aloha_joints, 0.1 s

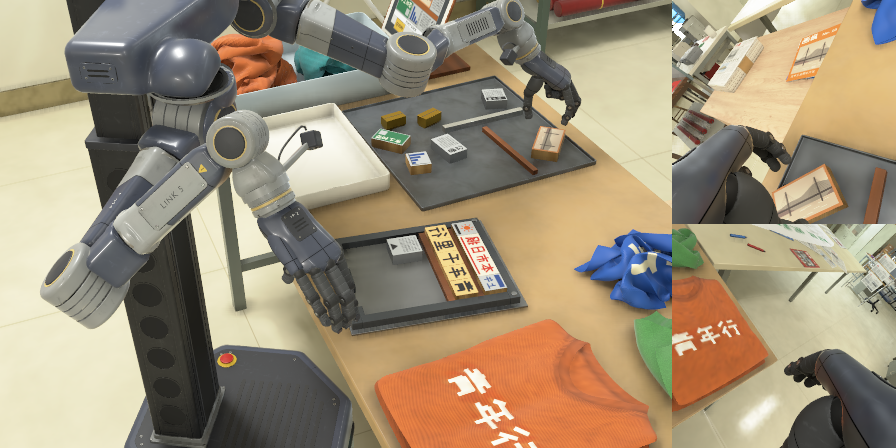R joints 107 69 -53 128 66 -104 37, 303 -440 266, 0 0 -100, 82 -57 0, 96, tips 15 -12 123, 21 106 124, 4 106 125, -13 107 122, -28 104 102. L joints -8 75 85 61 -41 -69 -66, 643 371 94, -1 1 -100, -99 11 1, 59, tips 15 -10 125, 24 -83 126, 7 -84 125, -10 -40 66, -21 -39 60. Torso joints 555. Base. Camera 497 -1331 1063, -15 79 -60, 99 16 -4
[-0.148, 1.304, 1.485, 1.066, -0.723, -1.202, -1.152, 0.61, 0.015, -0.010, 0.125, 0.024, -0.083, 0.126, 0.007, -0.084, 0.125, -0.010, -0.040, 0.066, -0.021, -0.039, 0.060, 1.863, 1.212, -0.933, 2.234, 1.158, -1.809, 0.654, 1.00, 0.015, -0.012, 0.123, 0.021, 0.106, 0.124, 0.004, 0.106, 0.125, -0.013, 0.107, 0.122, -0.028, 0.104, 0.102, 0.555, 0.000, 0.000, 0.000]

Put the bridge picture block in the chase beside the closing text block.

[-0.041, 1.297, 1.490, 0.928, -0.687, -1.201, -1.232, 0.61, 0.015, -0.010, 0.125, 0.024, -0.083, 0.126, 0.007, -0.084, 0.125, -0.010, -0.040, 0.066, -0.021, -0.039, 0.059, 1.865, 1.211, -0.933, 2.232, 1.158, -1.809, 0.651, 1.00, 0.015, -0.012, 0.123, 0.021, 0.106, 0.124, 0.004, 0.106, 0.125, -0.013, 0.107, 0.122, -0.028, 0.104, 0.102, 0.555, 0.000, 0.000, 0.000]
